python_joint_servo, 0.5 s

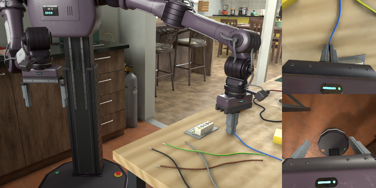R joints 18 -7 -39 96 14 -115 26, 443 38 920, 0 0 -100, 0 -100 0, 110. L joints 58 57 -58 24 -76 -11 -99, 448 643 837, 0 0 -100, 50 -86 0, 3. Torso joints 775. Camera 1215 382 1222, -94 -4 -33, -4 100 0
right.servo_j([0.321, -0.129, -0.686, 1.667, 0.251, -2.008, 0.461])
right.gripper.move(0.110)
left.servo_j([1.020, 1.000, -1.020, 0.419, -1.331, -0.185, -1.729])
left.gripper.move(0.003)
torso.move(0.775)

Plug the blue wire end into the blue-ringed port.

right.servo_j([0.320, -0.128, -0.685, 1.669, 0.251, -2.007, 0.460])
left.servo_j([0.631, 1.370, -0.863, 1.164, -1.078, -0.156, -1.317])
left.gripper.move(0.000)
